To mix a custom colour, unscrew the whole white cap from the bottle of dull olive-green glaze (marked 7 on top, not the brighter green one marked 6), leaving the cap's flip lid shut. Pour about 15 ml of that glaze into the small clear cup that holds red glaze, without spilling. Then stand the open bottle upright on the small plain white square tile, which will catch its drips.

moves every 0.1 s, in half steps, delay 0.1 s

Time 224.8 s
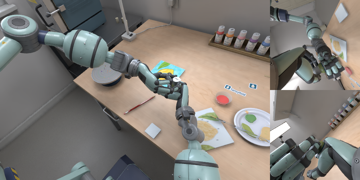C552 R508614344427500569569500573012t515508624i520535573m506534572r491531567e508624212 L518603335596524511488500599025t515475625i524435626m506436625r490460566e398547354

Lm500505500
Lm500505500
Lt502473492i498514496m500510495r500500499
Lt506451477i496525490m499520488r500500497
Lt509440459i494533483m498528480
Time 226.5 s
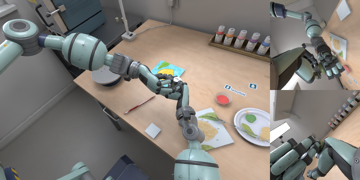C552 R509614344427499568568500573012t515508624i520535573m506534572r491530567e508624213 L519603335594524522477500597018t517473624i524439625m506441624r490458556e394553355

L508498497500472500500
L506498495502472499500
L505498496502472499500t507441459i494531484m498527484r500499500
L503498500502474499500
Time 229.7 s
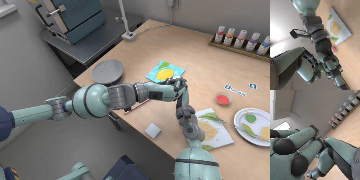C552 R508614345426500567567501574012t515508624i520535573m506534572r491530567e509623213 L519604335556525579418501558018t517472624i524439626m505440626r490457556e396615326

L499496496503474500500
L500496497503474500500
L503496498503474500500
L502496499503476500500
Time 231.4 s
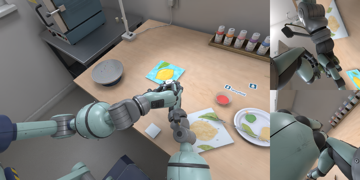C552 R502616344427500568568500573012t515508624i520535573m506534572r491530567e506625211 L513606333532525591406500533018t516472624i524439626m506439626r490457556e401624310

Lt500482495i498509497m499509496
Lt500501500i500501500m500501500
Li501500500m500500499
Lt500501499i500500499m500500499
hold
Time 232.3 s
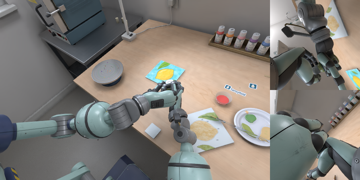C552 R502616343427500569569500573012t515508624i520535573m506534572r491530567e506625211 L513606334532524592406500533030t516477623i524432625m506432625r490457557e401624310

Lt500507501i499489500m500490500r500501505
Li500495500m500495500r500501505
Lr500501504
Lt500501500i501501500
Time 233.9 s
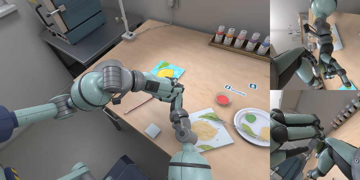C552 R503617344427505568568492573012t515508624i520535573m506534572r491530567e506625212 L512605334544562565419496558048t515485624i524422625m507422625r490460566e403612326

R502500499506498478500 L491498502473526508500
R502500499505498476500 L491498502475528507500
R502500499503498478500 L491496502476528505500
R502500499504500479500 L493496500476528508500
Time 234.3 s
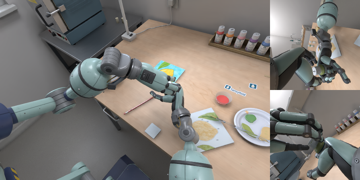C552 R503619344427516567563477574012t515508624i520535573m506534572r491530567e505625213 L511605334550576540433505574048t515485624i524422625m507422625r490460566e401607332

R502500499504500482500 L496496501478528511500
R500500497504498485500 L496496501480528513500
R500498497502498489500 L496496501481528515500
R499498498501500492500 L497496502480528517500
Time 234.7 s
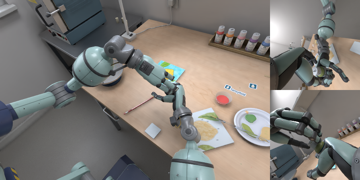C552 R504620344429522567559467574012t515508624i520535573m506534572r491530567e504626214 L510605334549585517448513585048t515485624i524422625m507422625r490460566e405601335

L498496501485528519500
R499496498500500497500 L499498498502544513500
L499498496525564506500
L499500496540582503500
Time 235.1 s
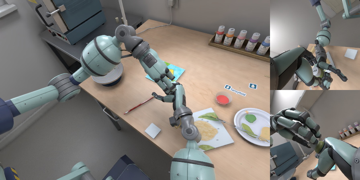C552 R504620344430524567558465574012t515508624i520535573m506534572r491530567e504626214 L509605334542591501467514593048t515485624i524422625m507422625r490460566e412595337

L499500496546594501500e572398513
L499500496548602501500e565374516
L498500501548602501500e559368508
L497500500548600501500e560384492
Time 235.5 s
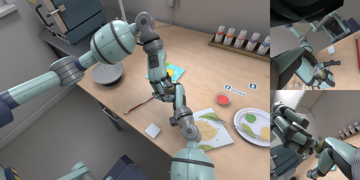C552 R504620344430524567558465574012t515508624i520535573m506534572r491530567e504625214 L510606333542591501540480589048t515485624i524422625m507422625r490460566e425570341

L497500500548600501500e554414479
L499498496546596501500e549430475
L499502496541588501500
L498502497534572502500
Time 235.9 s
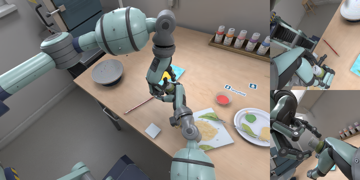C552 R504620344430524567558465574012t515508624i520535573m506534572r491530567e504626214 L510606334543590501586459532048t515485624i524422625m507422625r490460566e432554339

L498502497525554503500e522484483
L498500497516530501500
hold
L498500497500502500500
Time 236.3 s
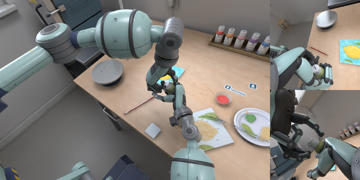C552 R504620344430524567558465574012t515508624i520535573m506534572r491530567e504626214 L510606334542591502591458495048t515485624i524422625m507422625r490460566e433551339

hold
hold
L497496500t500498500i500501500m500501500
L497494502t500495500i500505500m500505500
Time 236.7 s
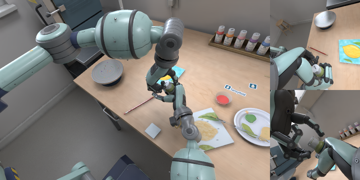C552 R504620344430524567558465574012t515508624i520535573m506534572r491530567e504626214 L510607334542591501591458495048t515485624i524422625m507422625r490460566e433551339

hold
Lt500496500i500505500m500505500
Lt500496500i500505500m500505500
Li500505500m500505500
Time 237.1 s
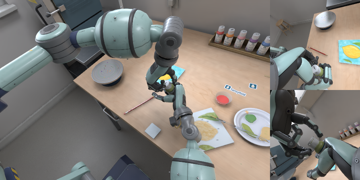C552 R504620344430524567558465574012t515508624i520535573m506534572r491530567e504626214 L510606335542591501591458495037t516480624i524428625m506427625r490460566e433551339

L496498498t499496500i500505500m500505500
Lt499496500i500505500m500505500
Lt500496500i500505500m500505500
Lt500496500i500505500m500505500
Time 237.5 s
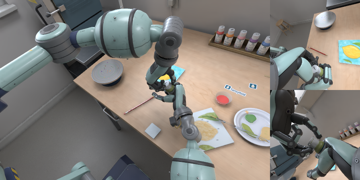C552 R504620344430524567558465574012t515508624i520535573m506534572r491530567e504626214 L510606335542591501591458495026t515475624i524434625m506434625r490460566e433551339

Lt500496500i500505500m500505500
Lt500498500i500499500m499500500
R498496497 L498498497499496498500t501490497i499505498m500504498r500500499
L498498497492478499500t502479494i498510497m500509496r500500497
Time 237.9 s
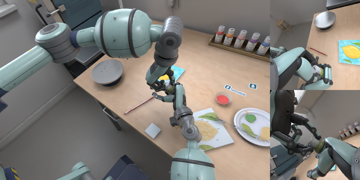C552 R504620344430524567558465574012t515508624i520535573m506534572r491530567e504626214 L510606335542591501591458496021t515473624i524436625m506437625r490460566e432551339

L496500495480456500500t503472490i498515495m500513494
L496500495469436499500t503474490r500500497
L496498495462420499500t504473490i498515495m499514494r500500497
L496498495456408498500e491534504
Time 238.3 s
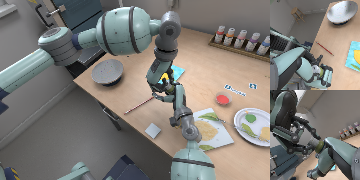C552 R504620344430524567558465574012t515508624i520534573m506534572r491530567e504626214 L510606334542591502582462543018t514471624i524438625m507438625r490460562e431556340

L496498495455404497500r500500497
L498496494453400498500r500499497
L499496496452398499500e450548520
L499496496452398499500
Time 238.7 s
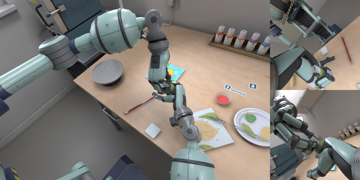C552 R505620344430524567558465573012t515508624i520534573m506534572r491530567e504626214 L511606334542591502529485595018t514471624i525439625m507438625r490459558e420564345

L498496497453398498500t505472489r500499498
L498496497452398496500e423550518
L498496497452402496500
L498496497458412497500r500499499
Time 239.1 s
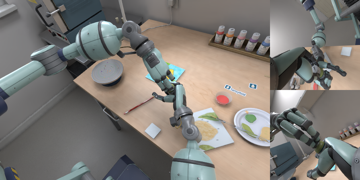C552 R504620344430524567558465574012t515508624i520534573m506534572r491530567e504625214 L511606334542591502457518589018t514471624i525439625m507438625r490458556e401574350

L499496496466426498500e456508508
L500496497469434499500
L500496497472442499500e478488507
L499496496476450498500
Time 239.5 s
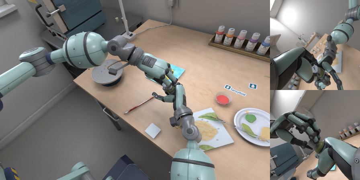C552 R505620344430524567558465574012t515508624i520534573m506534572r491530567e504625214 L511606334542591501422535551017t514471624i525439625m507438625r490457556e390573353

L498496494479454499500t506472489e495488504
L498498494479454499500
L498498494477452500500
L499498496476448501500
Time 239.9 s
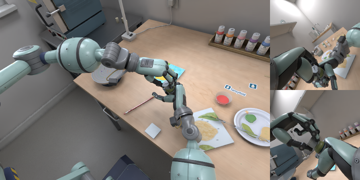C552 R504620344430524567558465574012t515508624i520534573m506534572r491530567e504625214 L511606334542591502412541522018t514471624i525439625m507438625r490457556e387572353

L499498496473444501500
L499498496472442499500
L498498497467430500500
L499498498460414500500e557568459
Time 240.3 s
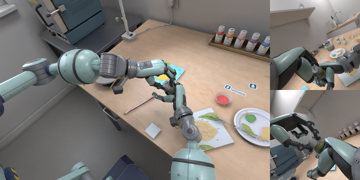C552 R504620344430524567558465574012t515508624i520534573m506534572r491530567e504625214 L511606334542591501414540470017t514471624i525439625m507438625r490457556e389587348

L499496498454402499500t507472489
L499498498453396498500e596550447
L497498500452394499500
L496498498453396501500
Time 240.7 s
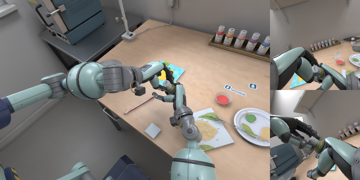C552 R505620344429524567558465574012t515508624i520534573m506534572r491530567e505625214 L511606335543590501460520411018t516471624i525439625m507439625r490457556e406598337

L496498498458412501500e598508443
L496498495468432501500e571486468
L498498497474446502500e554468489
L498498497477452503500e544448509
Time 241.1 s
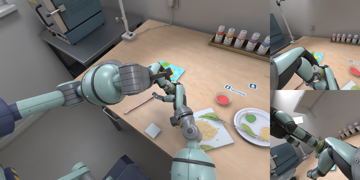C552 R505620344429524567558466574012t515508624i520534573m506534572r491530567e505625214 L510606335543590501507498400017t516471624i525439625m507438625r490457556e419599330

L499498496474448502500e537402539
L498498497471442502500e533376547
L494496499471440502500e533390530
L494496499474448502500e529428508
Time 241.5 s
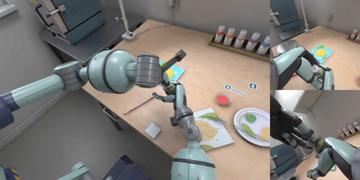C552 R505620344429524567558466574012t515508624i520535573m506534572r491530567e505625214 L510606335543590502548479415017t516471624i525438625m507438625r490457556e427577338

L495496496481462502500e523454500
L495492496488482501500
L493492498t504472490i496515495m499512495
L493492498
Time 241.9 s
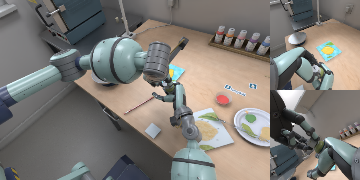C552 R504620344429524566558466574012t515508624i520535573m506534572r491530567e505625214 L510605335543590501562472427018t517471624i524438626m507438625r490457556e429572338

hold
L498494497
hold
L498496497t502483495i499510497m500508497e506490498
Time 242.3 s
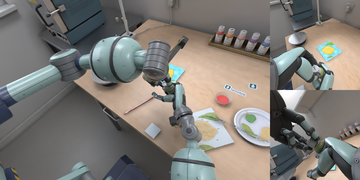C552 R504620344430525567558465574012t515508624i520535573m506534572r491530567e505625214 L510605335542591501562472427018t516470624i523437626m506438625r490457556e429571338

L498500497t500497499i500502499m500502499e506484501
L499500498503506500500t500501500i500499500m500499500e501480504
L499500498510522500500e492468513
L499498498520542500500t501500500i499499500m500499500e481456522
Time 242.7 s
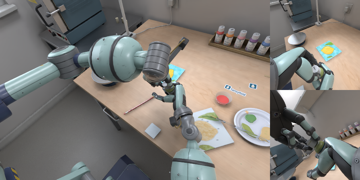C552 R505620344430524567558465574012t515508624i520535573m506534572r491530567e505625214 L510605335542591501557474422022t516473625i523435626m506436626r490457556e428567340

L498498497531566501500
L498498497538582501500t500503500i500496500m500496500e457472530
L498498497544594502500t499507499i500493499m500492499r500501504
L498496497546598501500t499509499i501491499m500489499r500501505e435474534
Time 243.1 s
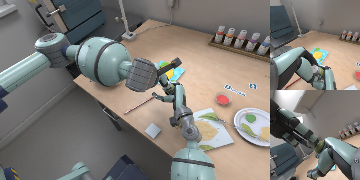C552 R504620344430524567558465574012t515508624i520535573m506534572r491530567e504625214 L510605335542591502514495401026t517474625i523433626m506434626r490457556e421560345

L498498497547602502500t499509500i501491500m500490500r500501505
L498498497547602502500t499505500m500494500r500501506e422482529
L499498496548602501500i500497500r500501505e425480524
L499496496546600501500r500501504
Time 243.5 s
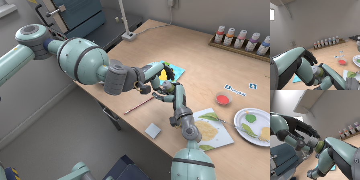C552 R504620344430524567558465574012t515508624i520535573m506534572r491530567e505626214 L510605335542591502444527422046t515484624i524423626m506423625r490459563e406555352

L498500497543598500500e448470511
L499498498542594499500
L500498497540590500500
L499500496541590501500
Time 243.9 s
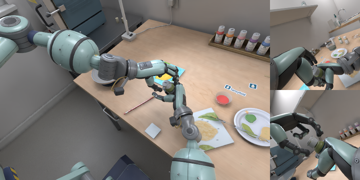C552 R504620344430524567558465574012t515508624i520535573m506534572r491530567e504625214 L510605334542591502410542487046t515484624i523423625m506422625r490460566e393547355

L500496497540590500500
L499496498541590501500e575418466
L497498500544594502500
L495500496545598503500
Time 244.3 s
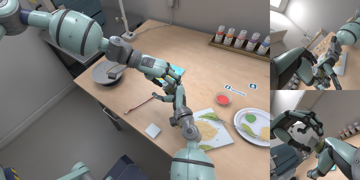C552 R504620344430524567558465574012t515508624i520535573m506534572r491530567e504625214 L511605334543590502425534557046t515484624i523423625m506422625r490460566e399529351

L498496494546600501500e577522479
L496500495547602502500e581544481
L494504499546600505500
L495500496548600504500e597534462
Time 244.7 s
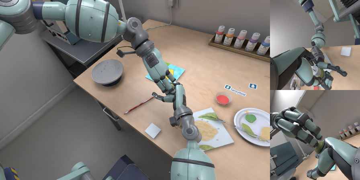C552 R504620344430524567558465574012t515508624i520535573m506534572r491530567e504625214 L510605334543590501486505599046t515484624i523423625m506422625r490460566e413528347

L497498492542590503500e579540465
L495500494534576502500e562546473
L495498496526558501500e550538477
L496500498521546501500
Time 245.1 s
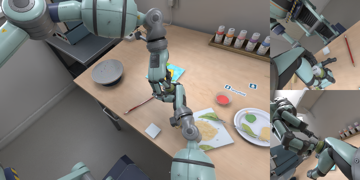C552 R504620344430524567558465574012t515508624i520535573m506534572r491530567e504625214 L510605334542591501545478586046t515484624i523423625m506422625r490460566e425531341

L498498497516530501500
hold
L496498495
hold
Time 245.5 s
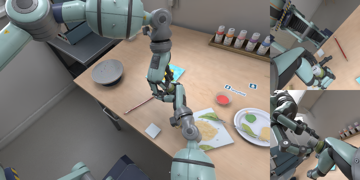C552 R504620344430524567558465574012t515508624i520535573m506534572r491530567e504625214 L510605334542591501560471575046t515484624i523423625m506422625r490460566e429531339

L496500498500500500500
hold
L498498497t500498500i500502500m500502500
Lt500495500i500505500m500504500
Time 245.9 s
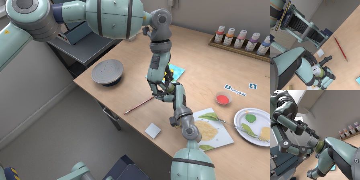C552 R504620344430524567558465574012t515508624i520535573m506534572r491530567e504625214 L510606334542591501560471575046t515484624i523423625m506422625r490460566e429531338

L497496500m500504500
Lt500496500i500505500m500504500
Lt500497500i500505500m500504500
Lt500497500i500505500m500504500
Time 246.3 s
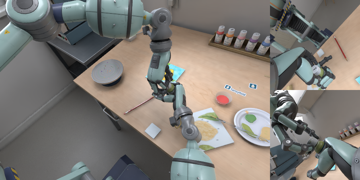C552 R504620344430524567558465574012t515508624i520535573m506534572r491530567e504625214 L510605335542591501560471575035t515478624i523430625m506428625r490460566e429531338

Lt500497500i500505500m500504500
Lt500497500i500505500m500504500
L496498498497496500500t500497500i500505500m500504500
L496498498489476498500t499497500i500505500m500504500
